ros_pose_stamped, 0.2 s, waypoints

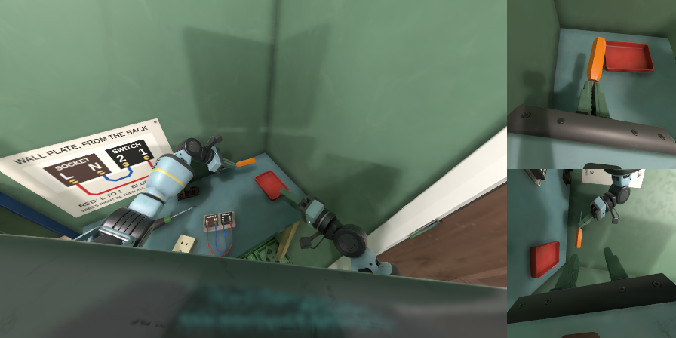R 407 -66 982, 66 74 -13, -17 30 94, 44. L 602 156 899, 34 -63 -70, -90 -44 -4, 3. Base. Head 6 47. Camera 86 8 1444, 68 7 -73, 10 -100 0
right_pose: {position: {x: 0.4065, y: -0.0656, z: 0.9824}, orientation: {x: 0.145, y: 0.736, z: 0.572, w: 0.333}}
right_gripper: {position: 0.0440}
left_pose: {position: {x: 0.6025, y: 0.1556, z: 0.8987}, orientation: {x: 0.777, y: -0.493, z: 0.341, w: 0.190}}
left_gripper: {position: 0.0032}
base: {forward: 0.0000, left: 0.0000, turn_left: 0.000}
head: {pan: 0.099, tilt: 0.822}

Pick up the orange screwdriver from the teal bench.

right_pose: {position: {x: 0.4065, y: -0.0657, z: 0.9821}, orientation: {x: 0.145, y: 0.736, z: 0.572, w: 0.332}}
left_pose: {position: {x: 0.5766, y: 0.1287, z: 0.9284}, orientation: {x: 0.697, y: -0.591, z: 0.341, w: 0.220}}
left_gripper: {position: 0.0000}
